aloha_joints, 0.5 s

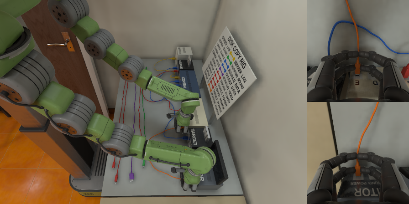R joints 11 32 2 56 141 115 41, 571 -298 832, -7 0 -100, 0 100 0, 0, tips 19 -7 132, 18 5 131, -18 12 130, -18 -12 130. L joints -23 40 7 34 150 103 82, 567 -23 830, -8 0 -100, 0 100 0, 0, tips 18 8 132, 18 -5 131, -18 -12 130, -18 12 130. Torso joints 794. Base. Camera 398 -522 1677, 2 63 -77, 100 -1 2
[-0.409, 0.705, 0.119, 0.588, 2.614, 1.789, 1.424, 0.00, 0.018, 0.008, 0.132, 0.018, -0.005, 0.131, -0.018, -0.012, 0.130, -0.018, 0.012, 0.130, 0.194, 0.562, 0.028, 0.983, 2.460, 2.012, 0.711, 0.00, 0.019, -0.007, 0.132, 0.018, 0.005, 0.131, -0.018, 0.012, 0.130, -0.018, -0.012, 0.130, 0.794, 0.000, 0.000, 0.000]

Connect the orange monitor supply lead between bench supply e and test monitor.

[-0.402, 0.792, 0.059, 0.519, 2.642, 1.726, 1.442, 0.00, 0.019, -0.009, 0.118, 0.018, 0.020, 0.111, -0.018, 0.012, 0.114, -0.018, -0.012, 0.113, 0.189, 0.612, 0.007, 0.929, 2.479, 1.975, 0.735, 0.00, 0.019, 0.009, 0.118, 0.018, -0.018, 0.111, -0.018, -0.011, 0.114, -0.018, 0.012, 0.114, 0.794, 0.000, 0.000, 0.000]
